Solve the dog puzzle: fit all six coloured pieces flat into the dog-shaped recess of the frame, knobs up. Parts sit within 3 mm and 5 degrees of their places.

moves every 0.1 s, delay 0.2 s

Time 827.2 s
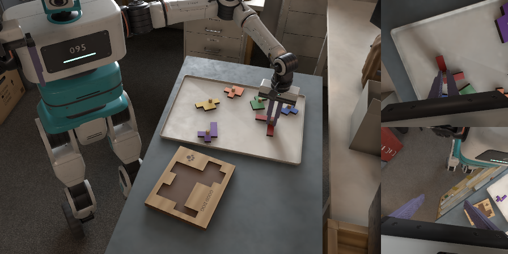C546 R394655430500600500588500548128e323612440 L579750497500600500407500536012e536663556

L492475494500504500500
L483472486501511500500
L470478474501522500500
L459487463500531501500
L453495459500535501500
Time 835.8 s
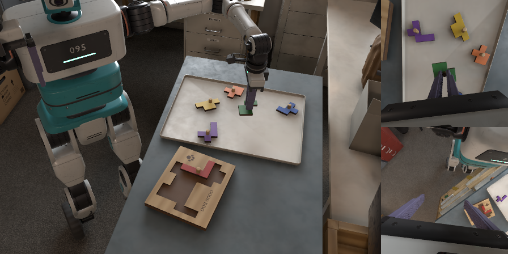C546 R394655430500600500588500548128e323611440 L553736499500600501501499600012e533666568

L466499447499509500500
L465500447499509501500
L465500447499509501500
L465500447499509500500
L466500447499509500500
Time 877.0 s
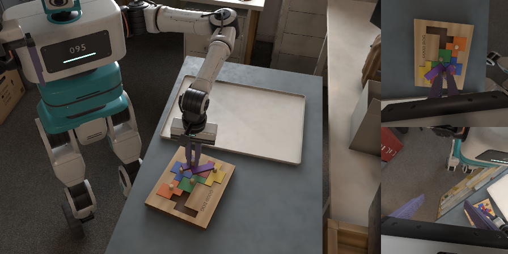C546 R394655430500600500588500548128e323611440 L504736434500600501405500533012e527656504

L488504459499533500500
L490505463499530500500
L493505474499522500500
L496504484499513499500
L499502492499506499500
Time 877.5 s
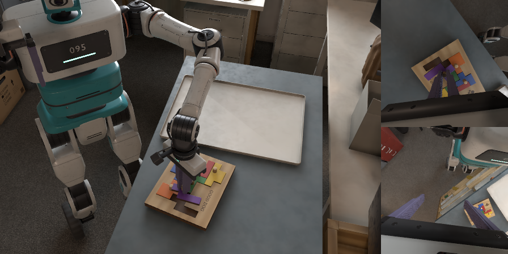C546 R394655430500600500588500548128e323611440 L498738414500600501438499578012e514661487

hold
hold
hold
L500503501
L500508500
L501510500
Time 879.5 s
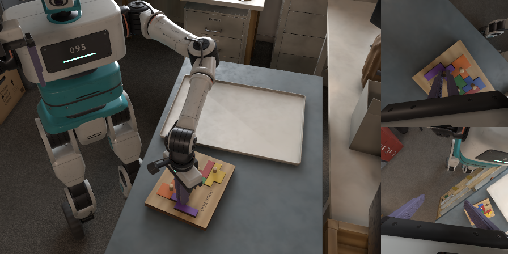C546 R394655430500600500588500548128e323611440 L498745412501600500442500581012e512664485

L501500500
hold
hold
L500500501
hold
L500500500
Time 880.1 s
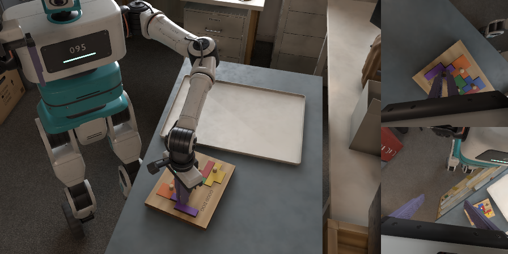C546 R394655430500600500588500548128e323611440 L498745412501600500442500581012e513664485

hold
L499501500
hold
L500501500
hold
hold
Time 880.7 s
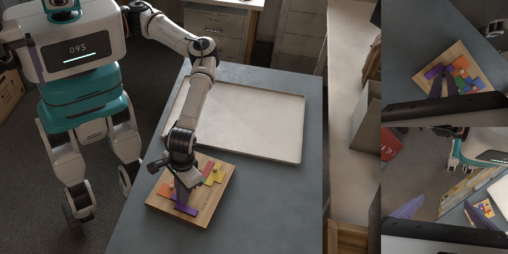C546 R394655430500600500588500548128e323611440 L498746412501600500442500581012e513665485

hold
L500502500
L500503500500500500511
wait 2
L500500500
hold
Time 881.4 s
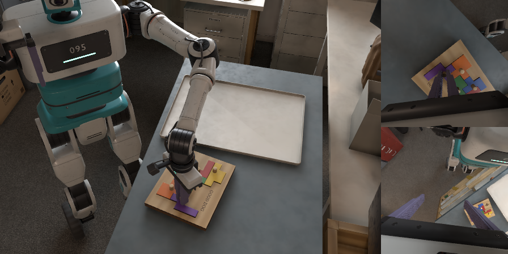C546 R394655430500600500588500548128e323611440 L498746412501600500442500582018e513665485

hold
L500492500
L500482501500500500537
L499468504
L497460509
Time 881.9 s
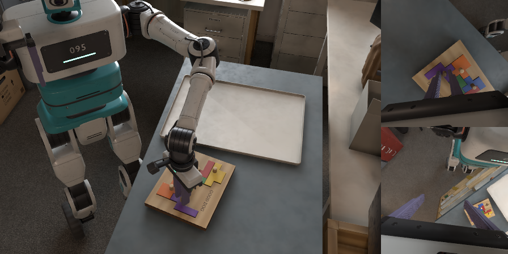C546 R394655430500600500588500548128e323611440 L498743412501600500442500581044e513663485

L494460520
L491464530501500501500e515477523
L490469535e515477526
L489474536
L491480528
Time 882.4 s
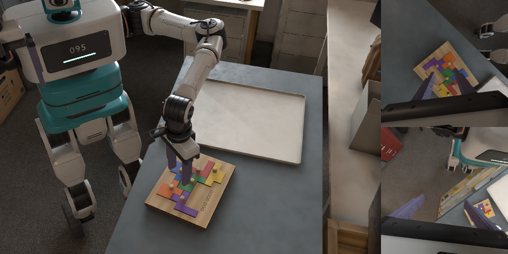C546 R394655430500600500588500548128e323612440 L494723424500600500442500581060e520651495

L494487519
L497494509
L499499503
hold
hold
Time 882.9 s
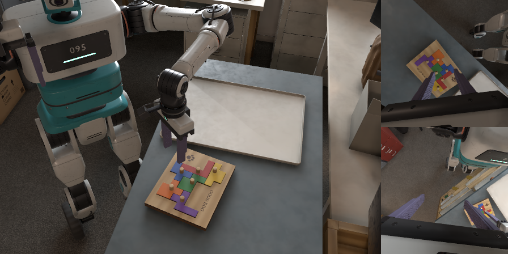C546 R394655430500600500588500548128e323612440 L491716433500600500442500581060e523647502

hold
hold
hold
hold
hold
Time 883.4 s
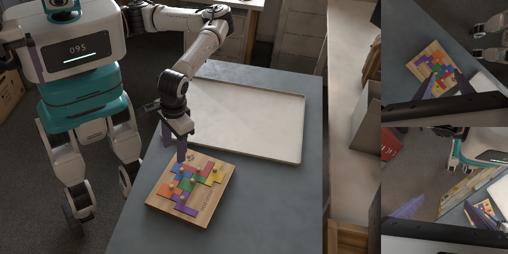C546 R394655430500600500588500548128e323611440 L492716433500600500442500581060e523647502

hold
hold
hold
hold
hold
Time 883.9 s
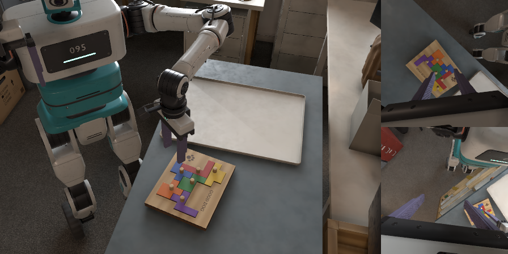C546 R394655430500600500588500548128e323611440 L492716433500600500442500581060e523647502

done
